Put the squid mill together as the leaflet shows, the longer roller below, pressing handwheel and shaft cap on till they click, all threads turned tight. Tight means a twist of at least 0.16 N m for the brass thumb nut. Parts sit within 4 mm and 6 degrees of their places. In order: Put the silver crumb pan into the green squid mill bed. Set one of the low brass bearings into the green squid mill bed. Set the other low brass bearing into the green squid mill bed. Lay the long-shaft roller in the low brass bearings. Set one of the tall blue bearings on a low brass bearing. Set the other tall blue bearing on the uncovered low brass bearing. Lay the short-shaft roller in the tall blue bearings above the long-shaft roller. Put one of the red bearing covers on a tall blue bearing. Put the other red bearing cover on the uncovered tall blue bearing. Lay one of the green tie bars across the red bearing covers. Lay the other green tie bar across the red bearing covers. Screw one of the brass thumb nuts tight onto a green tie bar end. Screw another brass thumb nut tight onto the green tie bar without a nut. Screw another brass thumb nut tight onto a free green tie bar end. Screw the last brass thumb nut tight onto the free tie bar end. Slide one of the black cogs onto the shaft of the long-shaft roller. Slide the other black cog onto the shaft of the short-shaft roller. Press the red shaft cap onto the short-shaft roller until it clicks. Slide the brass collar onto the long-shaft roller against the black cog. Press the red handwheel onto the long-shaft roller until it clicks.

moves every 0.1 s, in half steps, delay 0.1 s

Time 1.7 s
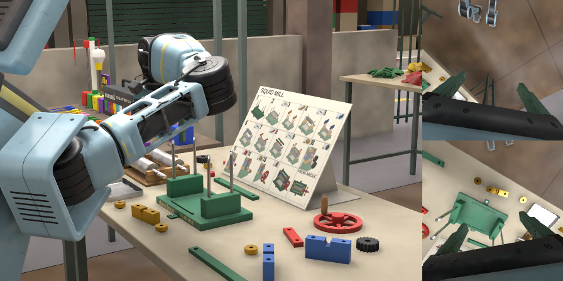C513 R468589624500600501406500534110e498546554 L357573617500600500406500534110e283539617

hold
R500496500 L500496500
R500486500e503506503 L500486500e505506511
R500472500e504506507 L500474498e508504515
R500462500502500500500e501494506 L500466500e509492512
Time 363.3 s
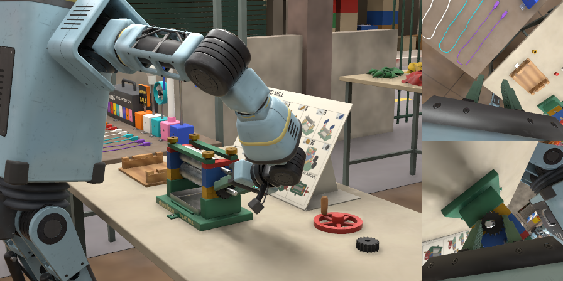C513 R507616606439545565421457457042e503533537 L407563772500600500585500448038e330517765

hold
R500500500500500500516
hold
hold
hold
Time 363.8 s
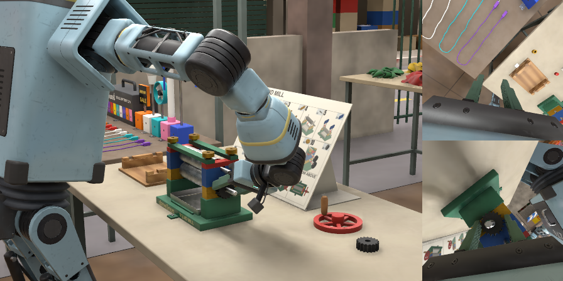C513 R506616606439545565421457457057e503533537 L406563772500600500585500448038e330517765

R504498493
R516494480
R530490462496500499500
R544490446488502495500
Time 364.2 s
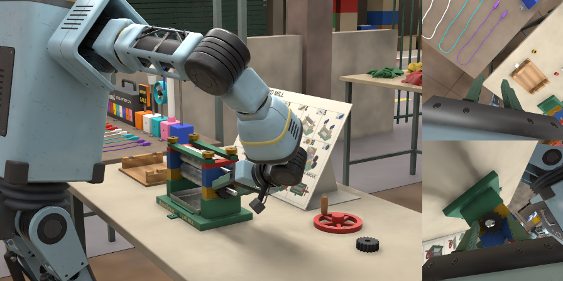C513 R508616604439545565421457457058e502533537 L406563772500600500585500448038e330517765

R558494442481502488500
R568504448474504486500
R572512459467504483510
R574516465465504482500
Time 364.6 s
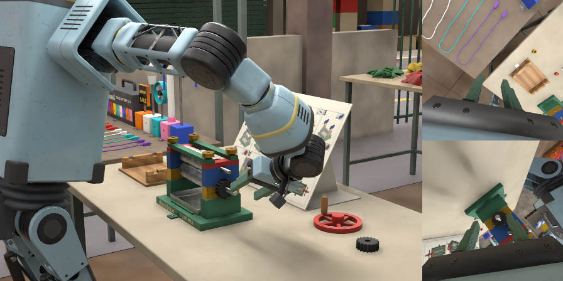C513 R520615593444558559417457464058e501530535 L406562772500600500585500448038e330517765

R573518470467502481500
R571518472467502481500
R570518475467502481500
R568518475467502481500
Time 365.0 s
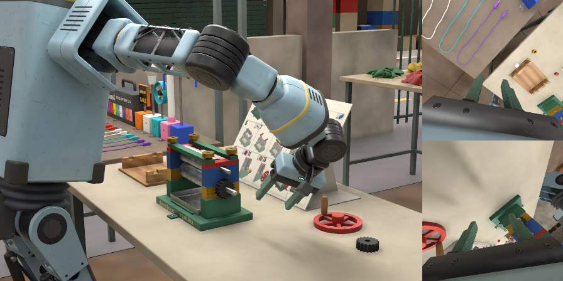C513 R536618585455578543411461477068e503531537 L406563772500600500585500448038e330517765

R566516475465502482500
R564514476465502482500
R562512474467502481500
R560512475467502481500e521510526
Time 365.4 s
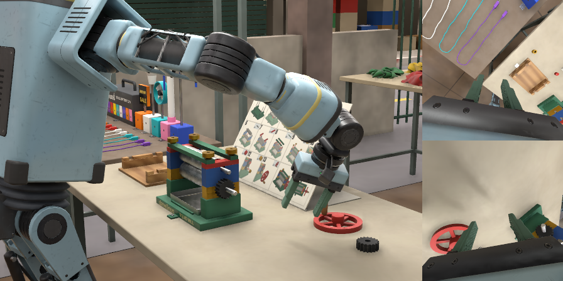C513 R550621580467592522406469488068e506535542 L406563772500600500585500448038e330517765

R560510475465502482500e522504532
R560506475465502482500e522512532
R556504476463502484500e521514534
R552506475464502486500e524516539
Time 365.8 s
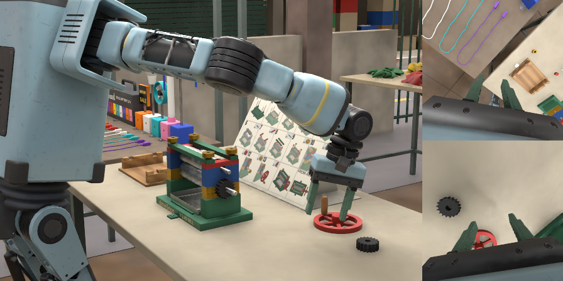C513 R563623574480598498402480496068e511537548 L406562772501600500585500448038e330517765

R554500476465502484500
R552500475463504484500
R550500475464504486500
R546498476466504488500
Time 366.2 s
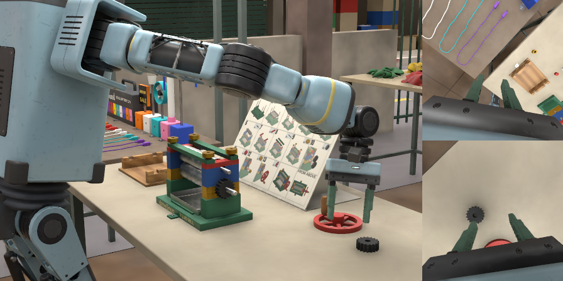C513 R575624569490595472401490503068e516540557 L406562772500600500585500448038e330517765

R538500480470502489500
R528498487477502491500
R515498492486502495500
hold
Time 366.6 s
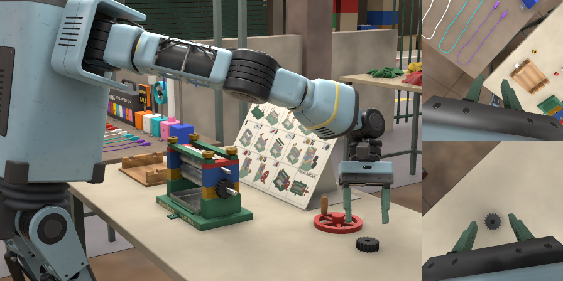C513 R583623565496588452400499507068e520544567 L407563772500600500585500448038e330517765

hold
hold
hold
R500514500
R500532500
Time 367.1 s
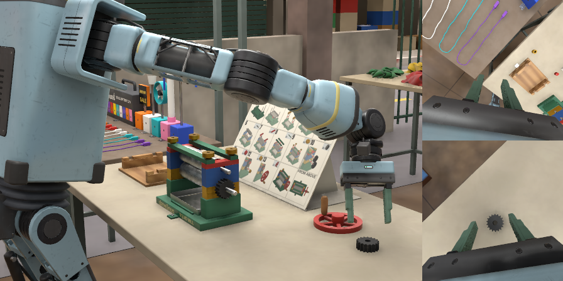C513 R584623564496587450400500507068e520544568 L406563772500600500585500448038e330517765

R498546500
R498552500
R498548500
R500536502
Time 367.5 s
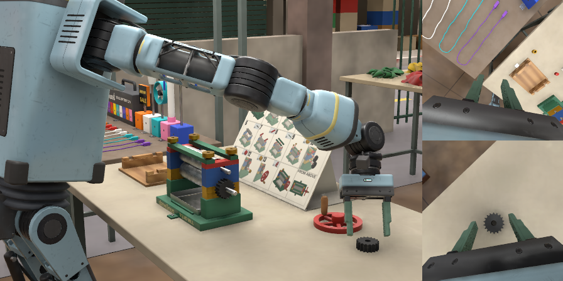C513 R583632564496586450400500507068e520549572 L407563772500600500585500448038e330517765

R500518500
R500506500
hold
R500500500502500500460
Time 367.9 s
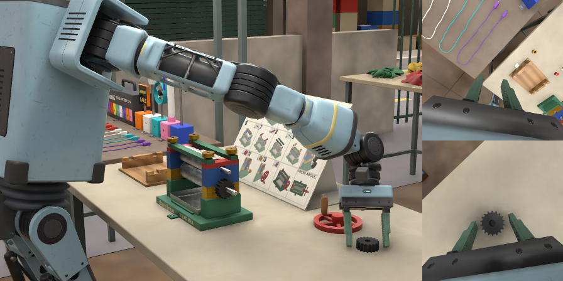C513 R583637564496587450400500507067e520552575 L406562772500600500585500448038e330517765

R500500500502500500460
R500500500500500500460
R500500500500500500460
R500500500500500500490
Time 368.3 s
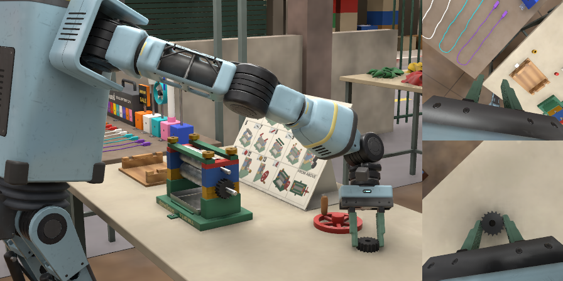C513 R583637564496587451400500507043e520552575 L406563772500600500585500448038e330517765

R500500500500500500490
R500500500500500500490
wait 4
R500486500
R499470502504498501500
R493458506516498504500
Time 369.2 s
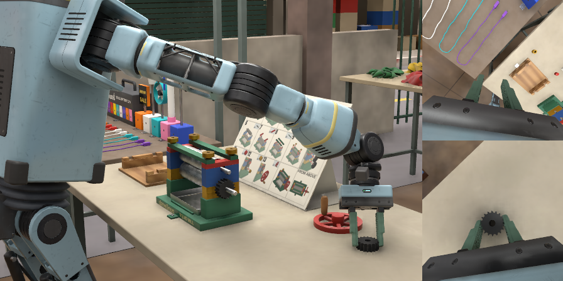C513 R583636564496587451400500507043e520552574 L407563772500600500585500448038e330517765

R484454510527496510500
R473450515534496512500
R464454519534496512500
R456458521534496512500
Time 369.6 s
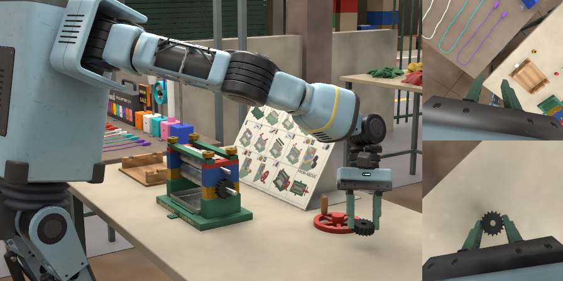C513 R580626566493594466400494504043e518543562 L407562772500600500585500448038e330517765

R450464525534496514500
R447468526535496516500
R443472526535498516500
R441476527535498516500
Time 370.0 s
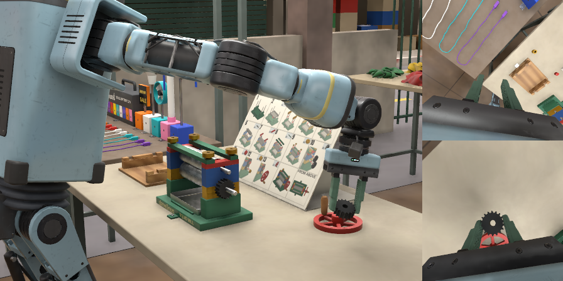C513 R570618572484598490401484497043e512537550 L406563772500600500585500448038e330517765

R438480526535498516500
R436480526535498516500
R437482528535498516500
R435484528533496517500
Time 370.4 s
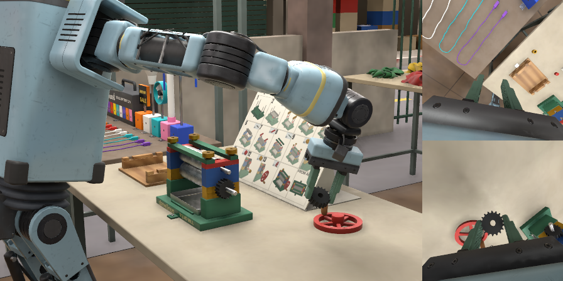C513 R557613577473595515404475490043e506532541 L406563772500600500585500448038e330517765

R435484528533496519500
R434486526533498519500
R436486526533498519500
R434486525533496519500
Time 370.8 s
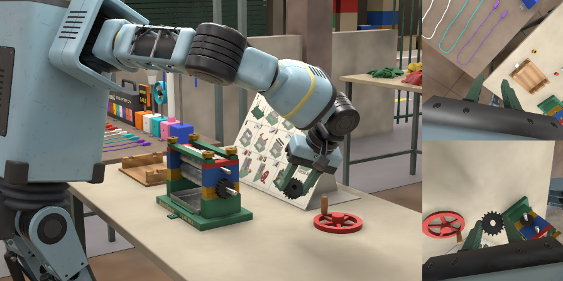C513 R542610584461584537408466480043e501529536 L406563772500600500585500448038e330517765

R434486525533496519500
R434486525531496519500
R436484524531496519500e489500490
R436486524530496520500e492508492
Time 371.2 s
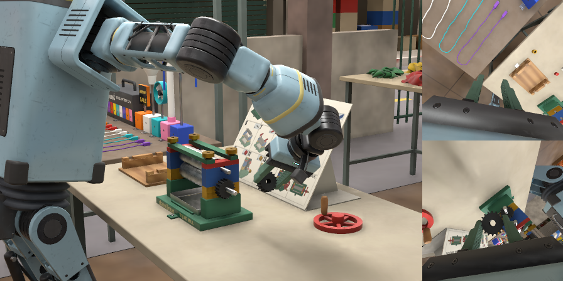C513 R528607589449567554414460468043e498527533 L406563772500600500585500448038e330517765

R440488523527496518500
R454490515522498513500
R471494509515498509500
R487496505
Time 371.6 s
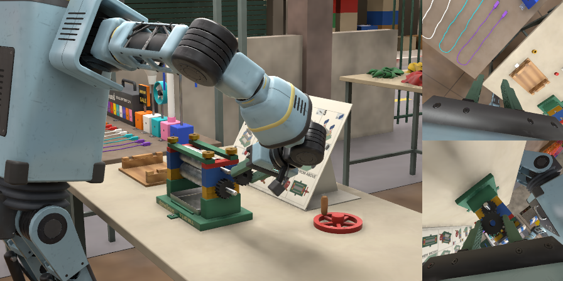C513 R516604594441548565420458458043e497528531 L406563772500600500585500448038e330517765

hold
R500500500500500502500
hold
hold
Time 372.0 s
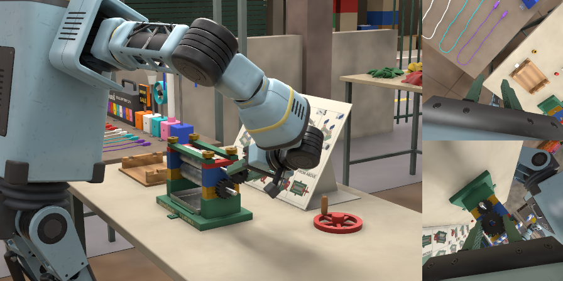C513 R514604595439545566421457456043e497528532 L406563772500600500585500448038e330517765

R497502503497500503500
R493502506495498505500
R490504511494498510500
R491504513493500512500
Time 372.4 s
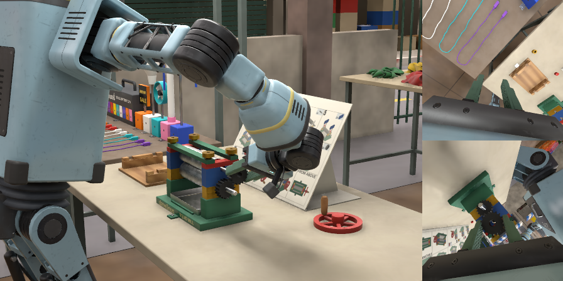C513 R513604595438544565422455457043e497528532 L406563772500600500585500448038e330517765

R491504513493500512500
R490502511494500510500
R491502513
R491502515499500502500
